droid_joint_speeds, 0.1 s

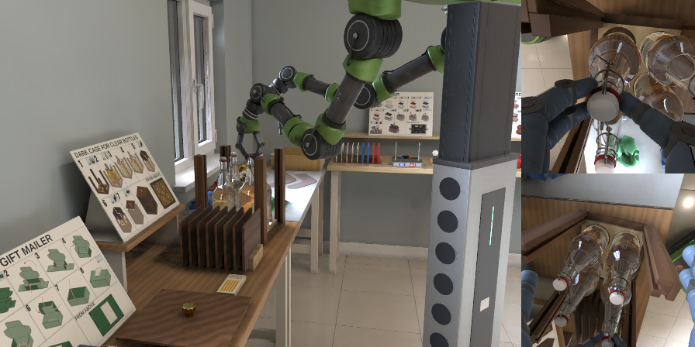R joints -17 55 52 28 -65 146, 789 66 1164, 9 16 -98, -64 -75 -18, 126, tips 0 -75 145, 12 74 146, -12 74 146. L joints -1 27 94 -19 -90 -151, 646 238 1086, -7 -5 -100, 83 55 -8, 16, tips 0 16 145, 12 -17 147, -12 -17 146. Torso joints 751. Base. Camera -839 1306 1414, 78 -59 -21, -60 -80 -1

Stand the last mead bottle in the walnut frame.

[0.00, 0.00, 0.00, 0.00, 0.00, 0.00, 0.00, 0.000, 0.000, 0.000, 0.000, 0.000, 0.000, 0.000, 0.000, 0.000, 0.00, 0.00, -0.05, 0.00, 0.05, 0.01, 0.99, 0.000, 0.000, 0.000, 0.000, 0.000, 0.000, 0.000, 0.000, 0.000, 0.000, 0.000, 0.000, 0.00]
